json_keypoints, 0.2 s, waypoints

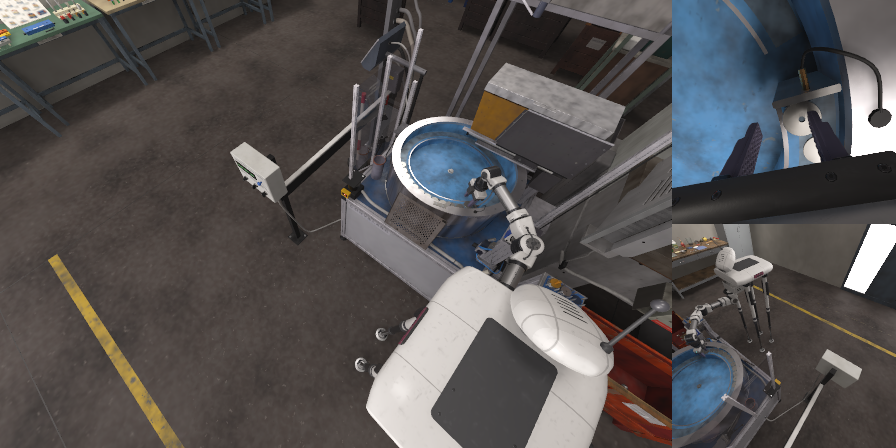R 819 311 108, 2 1 -100, -71 -71 -2, 54. Base. Camera -214 325 1235, 34 33 -88, 68 -73 -1
{"arm": {"points": [817.4, 310.0, 228.2, 845.7, 337.4, 108.9, 793.1, 284.8, 107.6]}, "base": [0.0, 0.0, 0.000]}

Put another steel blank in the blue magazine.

{"arm": {"points": [804.9, 296.3, 227.8, 833.5, 323.9, 108.6, 780.9, 271.3, 107.0]}, "base": [-0.2, -0.1, 0.000]}
